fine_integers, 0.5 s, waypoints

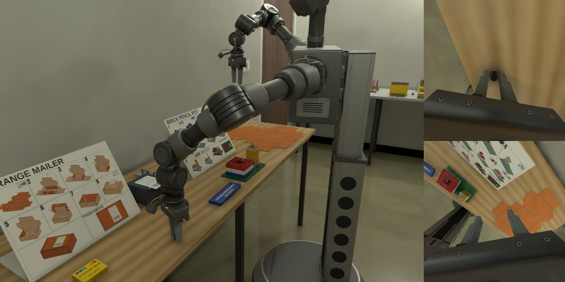R 420 -237 399, 0 0 -100, 64 -77 0, 55. L 445 579 20, 0 0 -100, 76 -65 0, 23. Base. Camera 70 1379 633, 28 -91 -32, -96 -28 -3
41981,-23745,39891,29556,10604,34,5533,44543,57914,1976,28506,13178,-29,2329,0,0,0

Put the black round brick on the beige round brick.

42008,-23724,39882,29556,10604,29,5533,44563,57930,2292,28505,13180,-33,0,1,0,0
